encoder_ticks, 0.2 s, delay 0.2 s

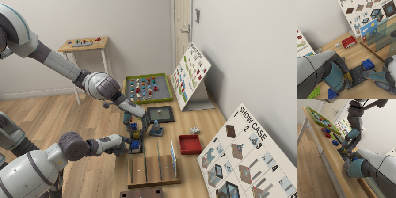R joints 26 37 -32 120 31 -49 -1, 580 -87 0, 26 11 -96, 69 67 26, 0, tips 45 95 117, 40 136 150, 7 50 80. L joints 47 29 -47 115 15 -87 60, 637 45 35, -5 -12 -99, -99 -9 6, 25, tips 22 -36 153, 30 -81 155, 6 -81 154. Torso joints 503. Camera 810 -729 690, -11 85 -52, 99 8 -8
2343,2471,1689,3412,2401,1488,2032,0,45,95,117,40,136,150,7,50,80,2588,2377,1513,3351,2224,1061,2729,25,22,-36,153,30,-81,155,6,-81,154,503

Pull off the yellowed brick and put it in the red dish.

2360,2463,1673,3399,2390,1442,2032,0,45,96,117,40,121,154,7,50,80,2608,2368,1528,3340,2268,1028,2716,10,25,-69,141,30,-58,147,7,-70,150,502
